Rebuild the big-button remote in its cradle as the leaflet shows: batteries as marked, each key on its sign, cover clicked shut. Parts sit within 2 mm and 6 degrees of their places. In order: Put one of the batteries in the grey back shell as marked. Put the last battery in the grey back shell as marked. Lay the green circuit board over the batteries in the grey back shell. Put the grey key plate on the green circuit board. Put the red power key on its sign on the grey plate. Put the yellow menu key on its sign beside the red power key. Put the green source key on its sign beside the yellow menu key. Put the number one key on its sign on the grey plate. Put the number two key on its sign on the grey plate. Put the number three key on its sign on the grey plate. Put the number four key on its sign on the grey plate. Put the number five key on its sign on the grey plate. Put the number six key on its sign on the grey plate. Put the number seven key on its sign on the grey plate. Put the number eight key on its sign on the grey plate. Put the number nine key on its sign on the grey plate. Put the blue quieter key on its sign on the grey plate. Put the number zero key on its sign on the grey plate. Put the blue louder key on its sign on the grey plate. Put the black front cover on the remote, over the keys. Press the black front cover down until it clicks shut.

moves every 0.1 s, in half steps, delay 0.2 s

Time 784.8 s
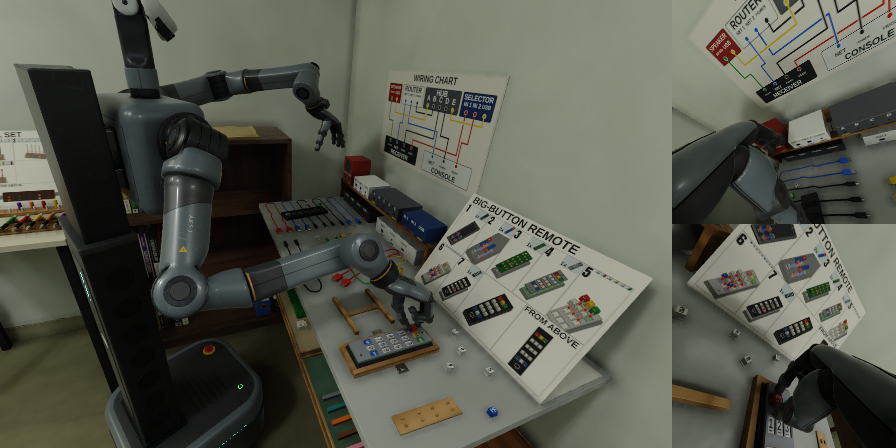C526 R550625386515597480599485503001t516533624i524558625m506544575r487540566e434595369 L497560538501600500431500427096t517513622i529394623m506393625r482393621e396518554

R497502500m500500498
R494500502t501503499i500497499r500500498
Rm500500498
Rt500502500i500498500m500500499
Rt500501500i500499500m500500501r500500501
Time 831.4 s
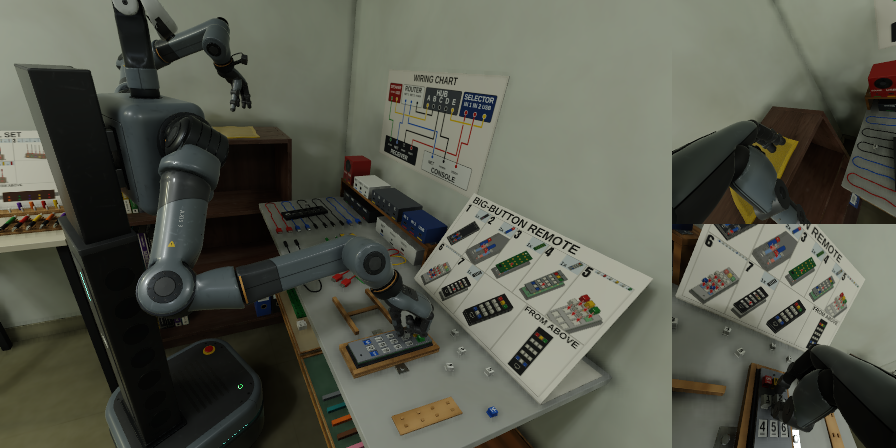C526 R545625380504600501600497495002t517532624i524557625m506544572r487540564e432590363 L414534558501600500484500401096t517513622i529394623m506393625r482393621e326508557

Rt500501500i500499500
Rt500499500i500501500
Rt500499500i500501500
Rt500498500i500502500
Rt500497500i500503500
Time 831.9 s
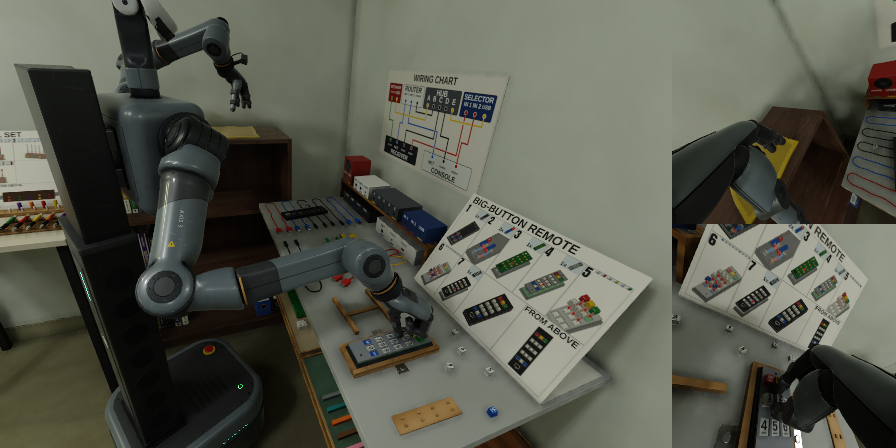C526 R545626380504600501600496496004t517531624i524558626m506544572r487540564e432590364 L414534558501600500484500401096t517513622i529394623m506393625r482393621e326508557

hold
Rt500499500i500504500m500500501r500500501
R499500498
R497500500t500501500i500504500
R496498498
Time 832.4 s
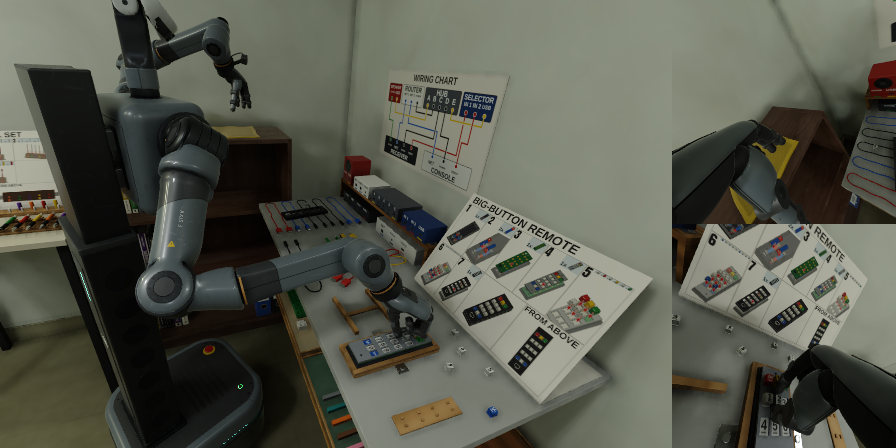C526 R545626380504600501600496496008t516528624i525561625m506544572r487540565e431590364 L414534558501600500484500401096t517513622i529394623m506393625r482393621e326508557

Rt500501500
Rt500501500i500499500
Rt500501500m500500501r500500501
Rt500501500i500498500m500500502
Rt500501500r500500501
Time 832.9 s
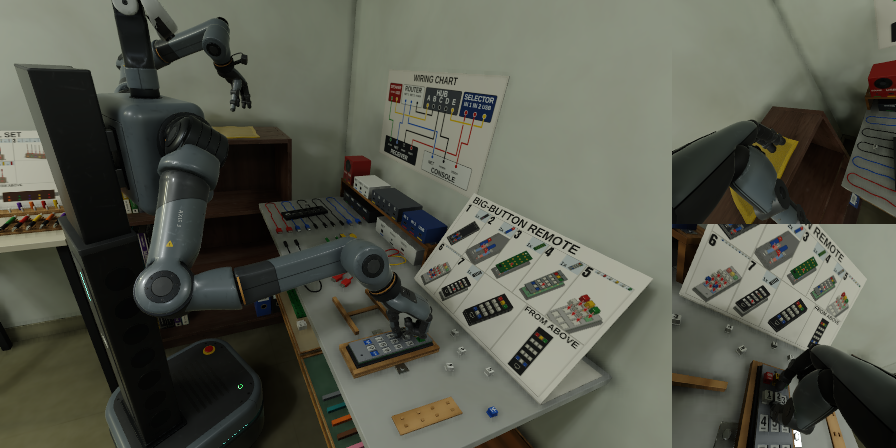C526 R544625379504600501600496496008t517529624i525564625m506544573r487540565e431590363 L414534558501600500484500401096t517513622i529394623m506393625r482393621e326508557

Rr500500501
hold
R498498501
R498494501
R500490500
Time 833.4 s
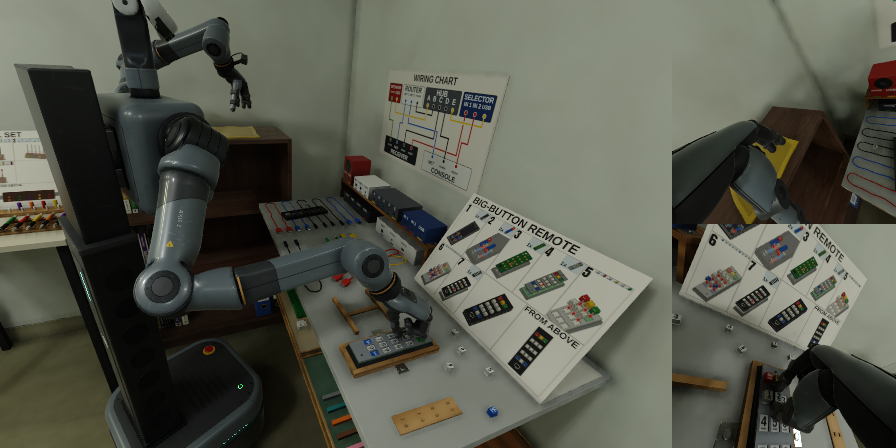C526 R544625380504600501600496496006t517530624i525562625m506544575r487540567e431590363 L414534558501600500484500401096t517513622i529394623m506393625r482393621e326508557

R500480500
R501474504500498500500
R505482532500490500500
R509494562500484500500t500499500i500501500
R514498584500478497500
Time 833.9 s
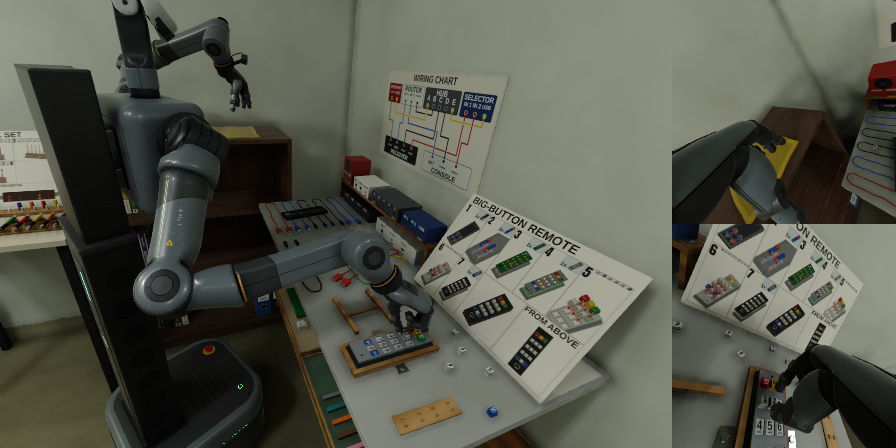C526 R544621383504600501600496499006t517530624i525562625m506544575r487540567e432589362 L414534558501600500484500401096t517513622i529394623m506393625r482393621e326508557

R517500597500474497500
R516500600502474499500t500499500i500501500
R515500598502474499500
R515500598503474497500
R517502597503476497500
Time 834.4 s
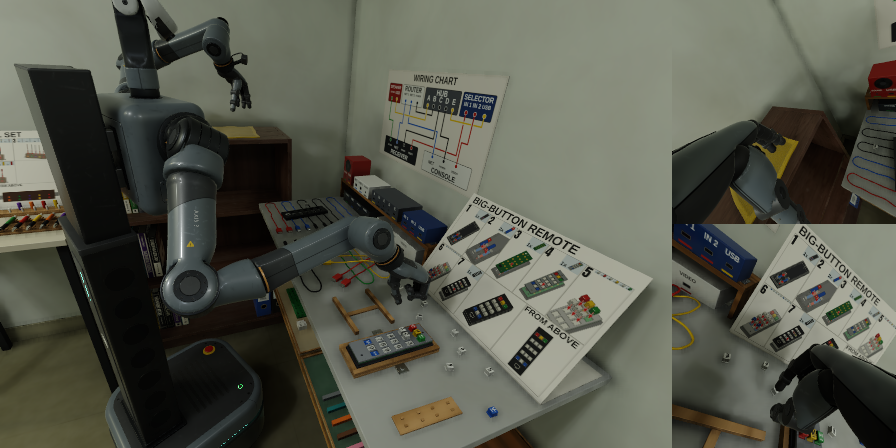C526 R549621408505600502597495522008t517529624i525564625m506544575r487540567e443591366 L414534558501600500484500401096t517513622i529394623m506393625r482393621e326508557

R515510588500476497500
R513522574502478499500
R508534545502486499500
R503540516502494499500
R498528501
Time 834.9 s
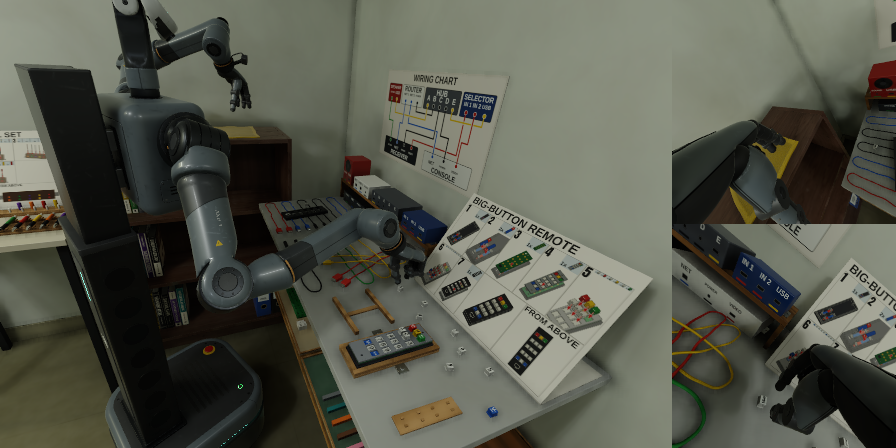C526 R553625430505600504591493541009t517529624i525564625m506544575r487540567e453592372 L414534558501600500484500401096t517513622i529394623m506393625r482393621e326508557

hold
hold
hold
R500514500t500501500i500498500
R500526503t500504500i499496500
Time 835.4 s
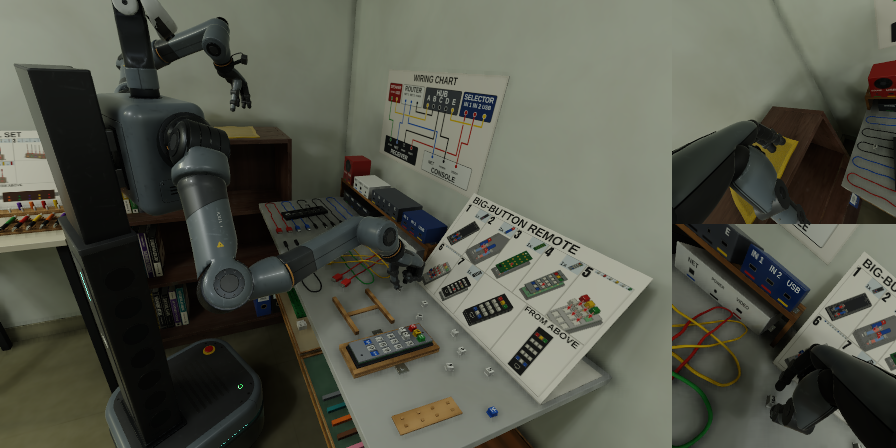C526 R553629430506600505590493542009t517529624i525564625m506544575r487540567e452593372 L414534558501600500484500401096t517513622i529394623m506393625r482393621e326508557

R500520503t500507500i499493500
Ri499493500
Rt500506499i499493499
Rt501503499i500496498
Rm500500499r500500499
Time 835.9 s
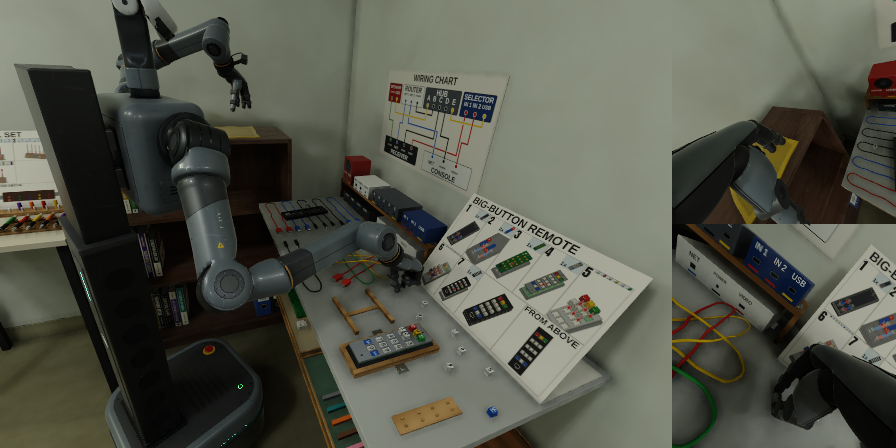C526 R553633430506600505591493542001t516533624i524558626m506544575r487540567e451594373 L414534558501600500484500401096t517513622i529394623m506393625r482393621e326508557

Rm500500498r500500498
Ri500497499
hold
hold
R500494500
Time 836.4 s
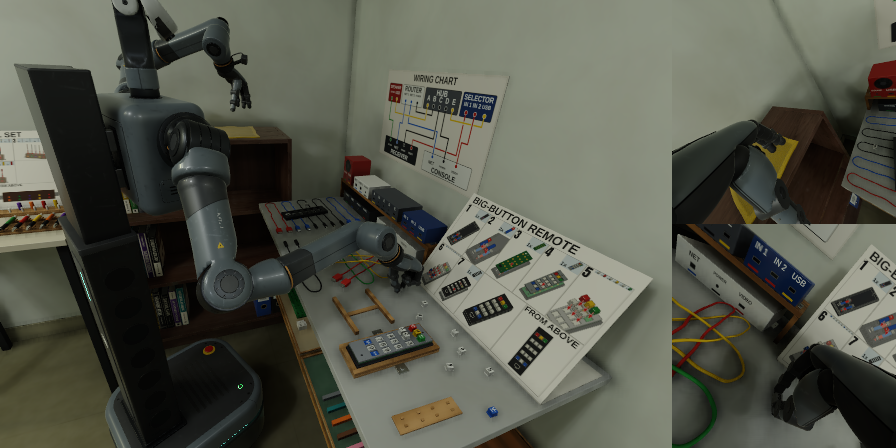C526 R553633430506600505591493542001t516533624i525558625m506544573r487540565e451594373 L414534558501600500484500401096t517513622i529394623m506393625r482393621e326508557

R500484500
R499460496500502500500
R496442485500504500500e505482481
R492452458498510501500
R491470428498518501500
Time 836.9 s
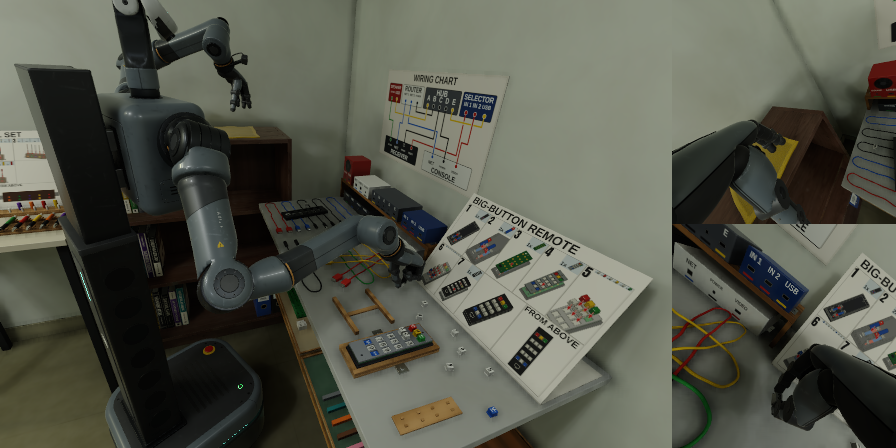C526 R552625429506600505591492540001t516533624i525558625m506544573r487540565e452592371 L414534558501600500484500401096t517513622i529394623m506393625r482393621e326508557

R491488412500520503500
R490498411500520503500
R490500408498520501500
R490500408498522501500
R491500409498520501500
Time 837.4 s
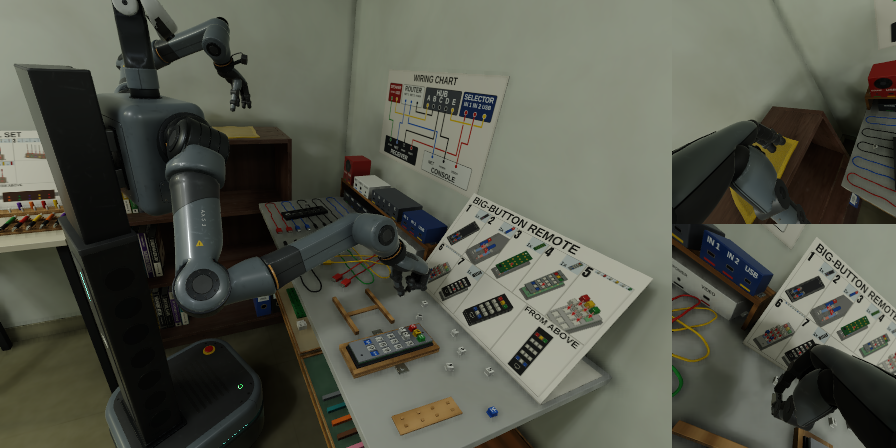C526 R550621406505600503597494523001t516533624i525558625m506544573r487540565e442589365 L414534558501600500484500401096t517513622i529394623m506393625r482393621e326508557

R491500409498520504500
R491500412498520504500
R492502419498516501500
R493506437
R495512455500504500500
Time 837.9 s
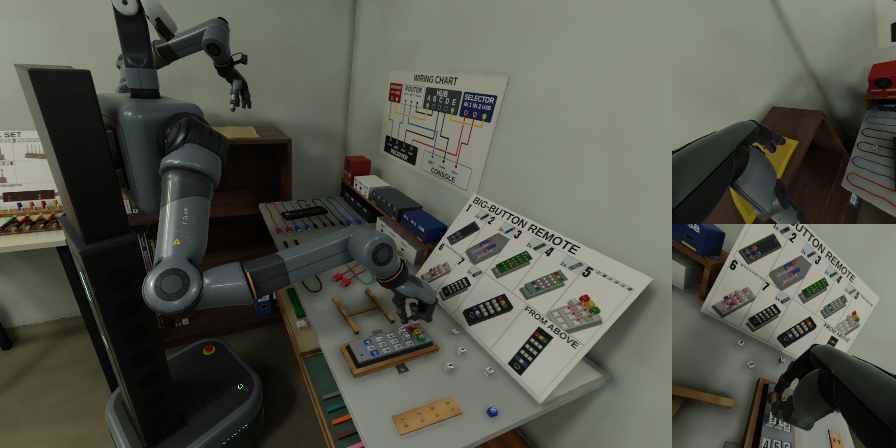C526 R547621382504600502600496505001t516533624i525558625m506544573r487540565e434587361 L414534558501600500484500401096t517513622i529394623m506393625r482393621e326508557

R497518477498502501500
R499522493
R500514500
hold
R500500503
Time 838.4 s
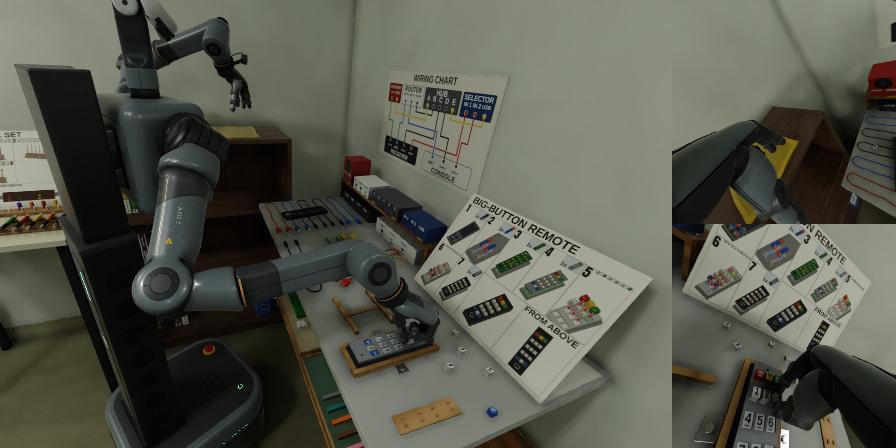C526 R546625375503600501600497504001t516533624i525558625m506544573r487540565e432587361 L414534558501600500484500401096t517513622i529394623m506393625r482393621e326508557

hold
R500500500
R502500499500498500500
R503500500
hold
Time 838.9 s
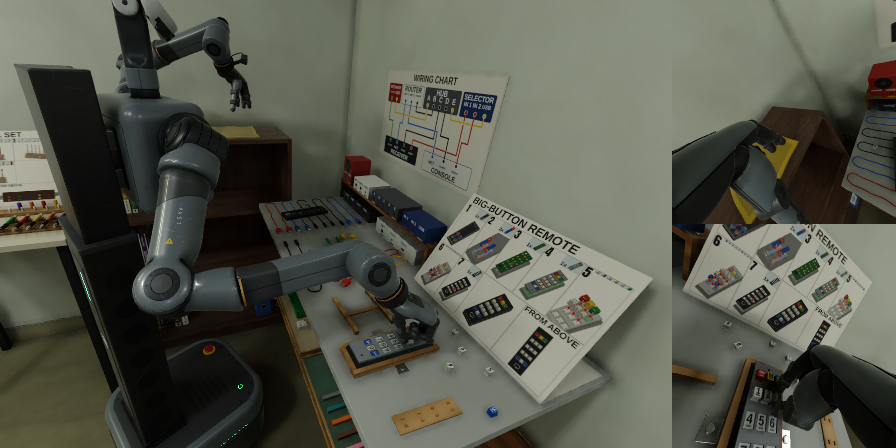C526 R546625376503600501600497505001t516533624i525558625m506544573r487540565e433587361 L414534558501600500484500401096t517513622i529394623m506393625r482393621e326508557

hold
R500502500
R500504500t500502499i500498499m500500499r500500499
Rt500501500i500499500m500500499r500500499
Rt500499500i500501500m500500501r500500501
Rt500499500i500501500m500500501r500500501
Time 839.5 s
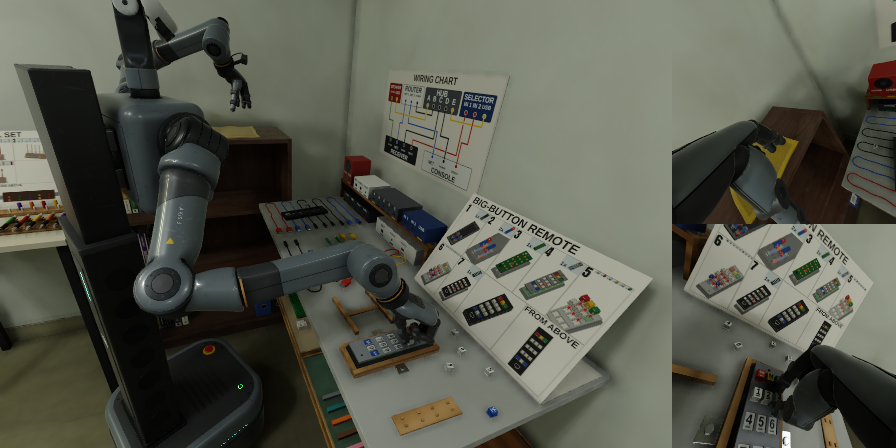C526 R546626376503600501600497505002t516533624i525558625m506544572r487540564e433587361 L414534558501600500484500401096t517513622i529394623m506393625r482393621e326508557

Rt500498500i500502500
Rt500497500i500503500
hold
Rt500499500m500500501
hold
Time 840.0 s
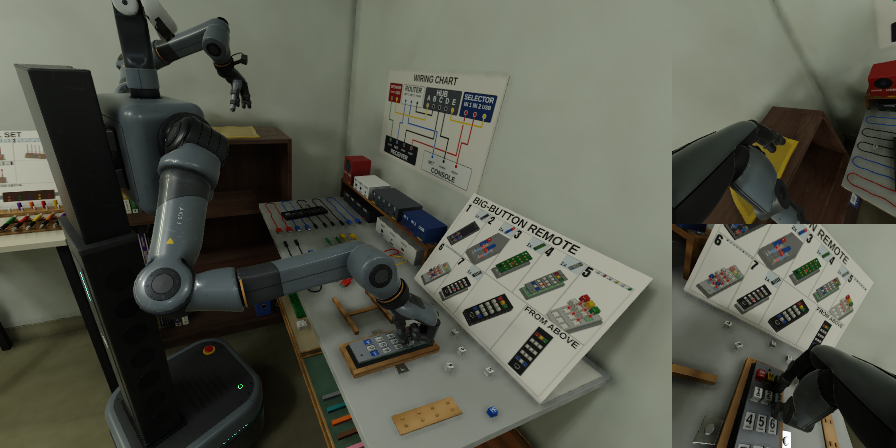C526 R546626376503600501600497505006t516531624i525561625m506544573r487540565e433587361 L414534558501600500484500401096t517513622i529394623m506393625r482393621e326508557

R497498500
Rt501500500
Rt501501500r500500501
hold
Rm500500501r500500501
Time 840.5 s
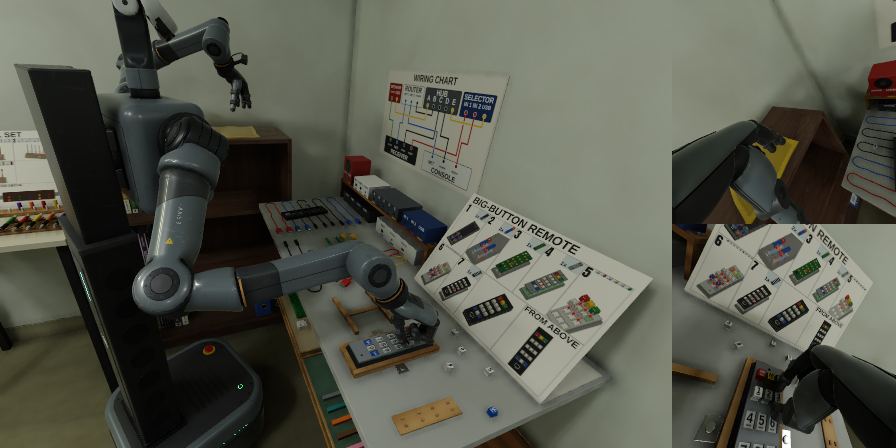C526 R546625376503600501600497505007t517530624i525562625m506544574r487540565e432587361 L414534558501600500484500401096t517513622i529394623m506393625r482393621e326508557

Rr500500501
Ri500499500
hold
R500498500
R500494500
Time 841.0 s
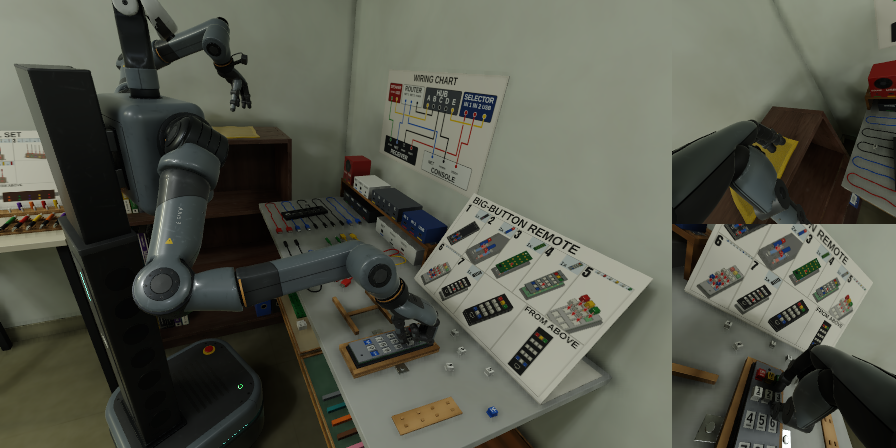C526 R546625376503600501600497505006t517531624i525562625m506544575r487540567e432587361 L414534558501600500484500401096t517513622i529394623m506393625r482393621e326508557

R499490498
R499482498
R501474502i500501500
R512480524502498499500
R523492548t500499500
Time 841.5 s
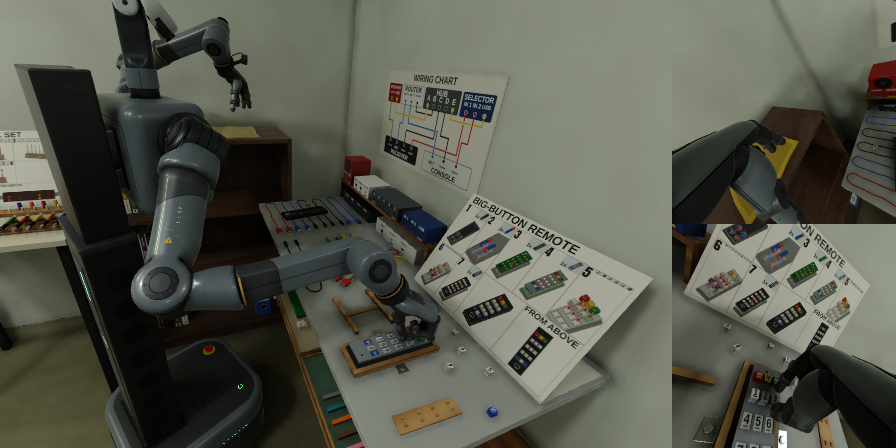C526 R546621376503600501600497505005t517531624i525561625m506544575r487540567e433586360 L414534558501600500484500401096t517513622i529394623m506393625r482393621e326508557

R533500566500498497500i500501500
R537502575500498497500
R540500578500498497500t500498500i500502500
R538498580500496497500e554508523
R538498580
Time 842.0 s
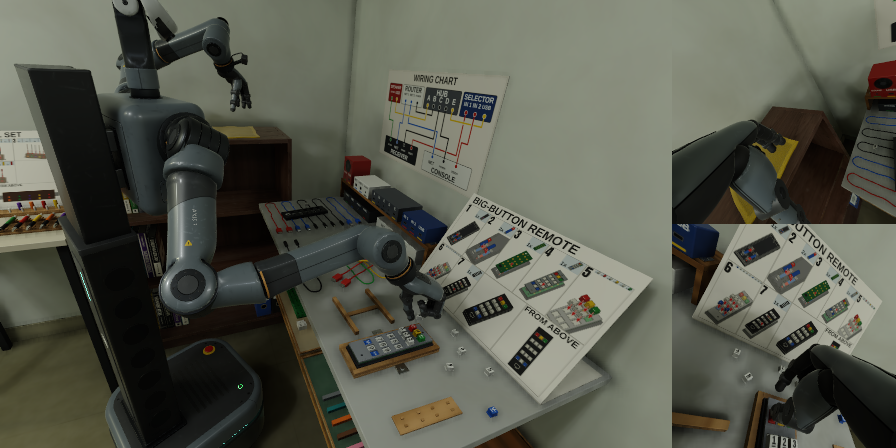C526 R555621394505600502600495507007t517530624i525563625m506544575r487540567e444590365 L414534558501600500484500401096t517513622i529394623m506393625r482393621e326508557

R538502580500498497500
R534514568502498496500
R525528554
R515534531502498499500
R504536512
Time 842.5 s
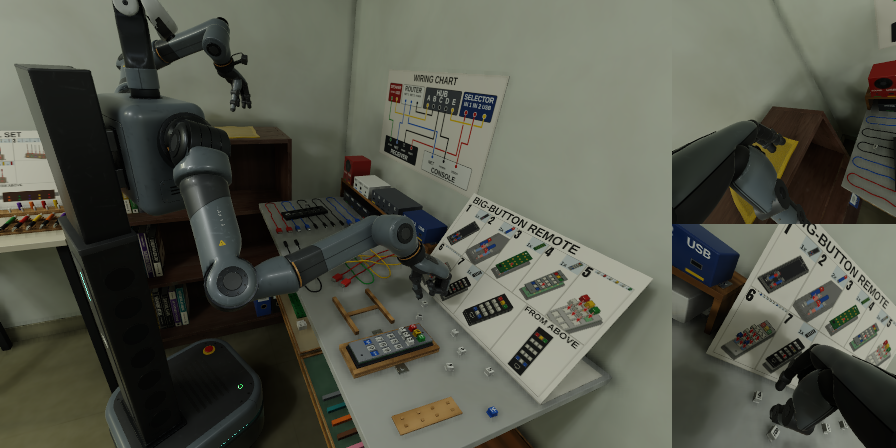C526 R565624413507600503599493509009t517528624i525564625m506544575r487540567e456593374 L414534558501600500484500401096t517513622i529394623m506393625r482393621e326508557

R500524500
R499508498
hold
hold
R501514502t500502500i500499500
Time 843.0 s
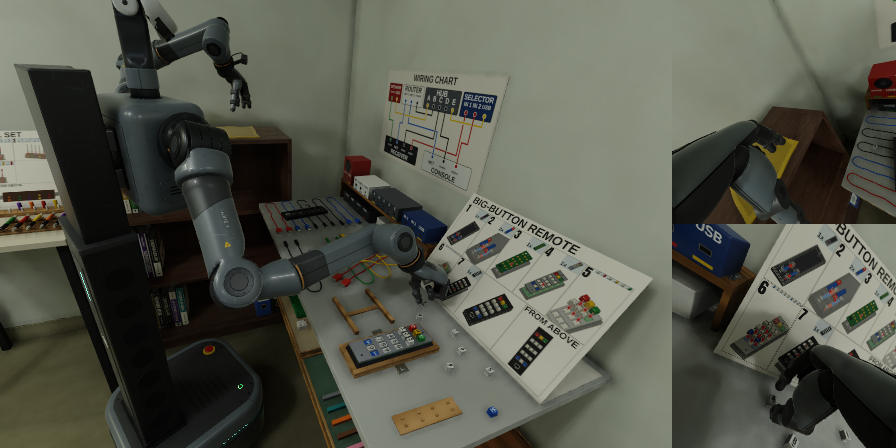C526 R565629414507600503599493510009t517528624i525564625m506544575r487540567e456594375 L414534558501600500484500401096t517513622i529394623m506393625r482393621e326508557

R503526503t500505500i500496500
R501520502t500507500i499494500
Rt500506500i499494500
Rt500506500i499494500
Rt500503499i500497499
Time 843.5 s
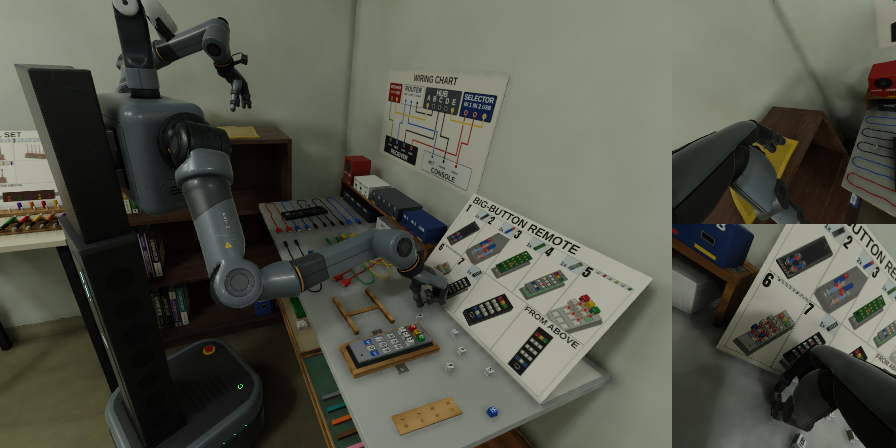C526 R566633415507600503599493510002t517533624i525560626m506544575r487540567e456595376 L414534558501600500484500401096t517513622i529394623m506393625r482393621e326508557

Rm500500499r500500499
Ri500497498m500500498r500500498
hold
R500500500m500500498
hold
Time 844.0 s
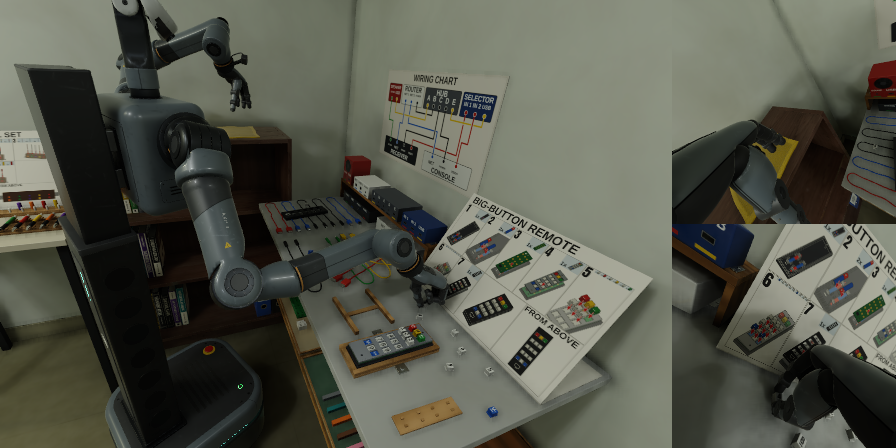C526 R565633415507600503599493510001t516534624i525559625m506544573r487540565e456595376 L414534558501600500484500401096t517513622i529394623m506393625r482393621e326508557

hold
R500494500
R500482500
R497460497
R491442489
R472450469498502501500
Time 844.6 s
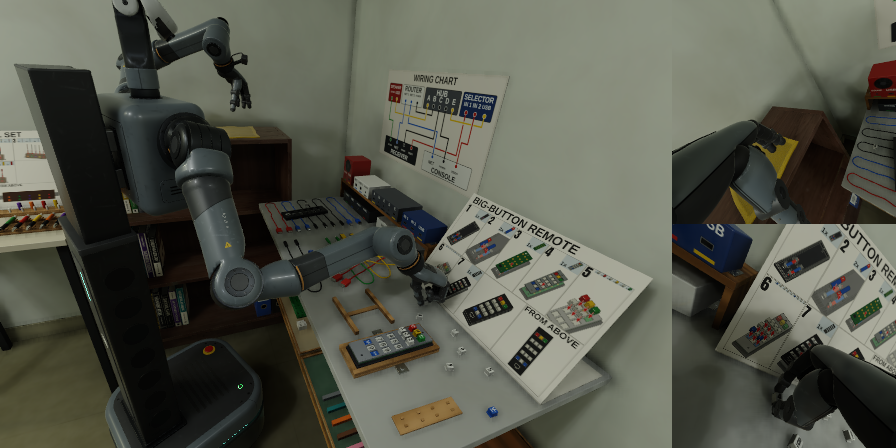C526 R565629414507600503599493510001t516534624i525559625m506544572r487540565e456594375 L414534558501600500484500401096t517513622i529394623m506393625r482393621e326508557

R453470445500504503500
R443488433500504503500
R441496430500504503500
R442500431498504504500
R442502431498504504500e434480469
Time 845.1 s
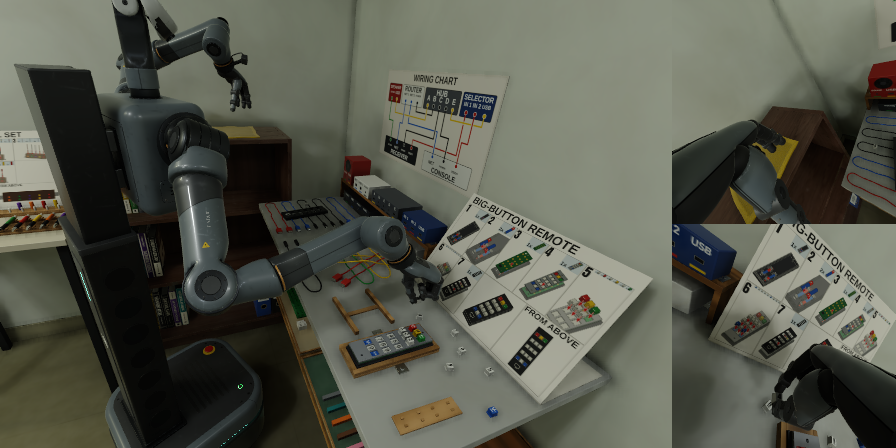C526 R553621400506600502600494507001t516534624i525559625m506544572r487540565e443591367 L414534558501600500484500401096t517513622i529394623m506393625r482393621e326508557

R446502433500504503500
R450502438500504503500
R457506450
R470512465
R486520483
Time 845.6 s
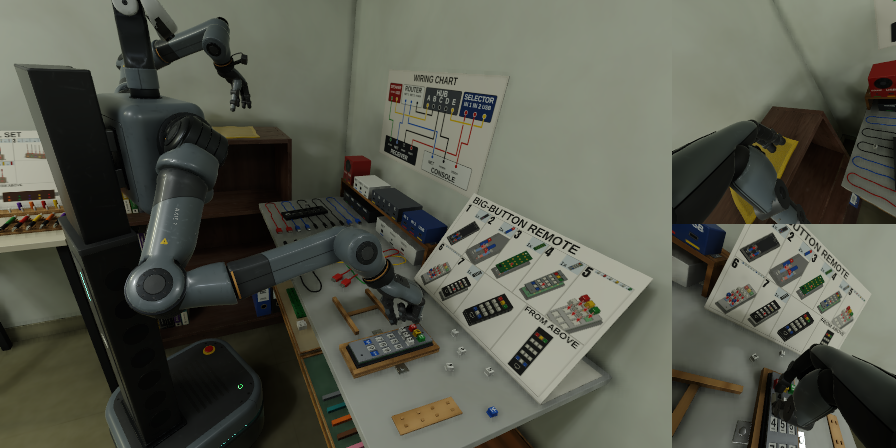C526 R539621383504600501600496503001t516534624i525559625m506544572r487540565e426587361 L414534558501600500484500401096t517513622i529394623m506393625r482393621e326508557

R496522495
R500514500
hold
hold
hold
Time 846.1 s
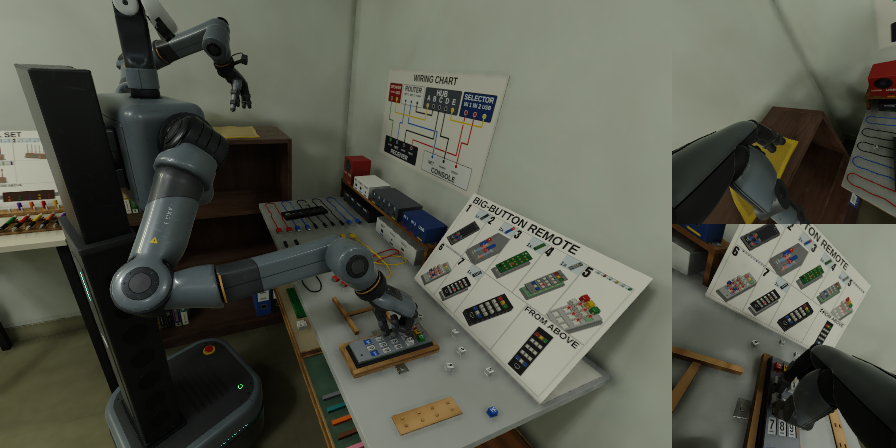C526 R537625380504600501600496503001t516534624i525559625m506544572r487540565e423587361 L414534558501600500484500401096t517513622i529394623m506393625r482393621e326508557

hold
R500502500500502500500
R500504500
R500504500t502502500i500498500
Rt501501500i500499500
Rt500499500i500501500
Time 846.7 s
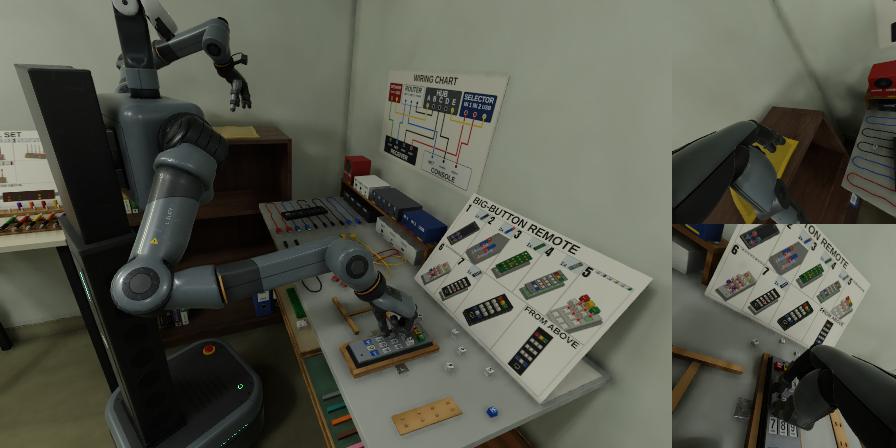C526 R537626380504600501600496502001t516534624i525559625m506544572r487540565e423588362 L414534558501600500484500401096t517513622i529394623m506393625r482393621e326508557

hold
Rt499498500i500502500
Rt500497500i500502500
hold
hold
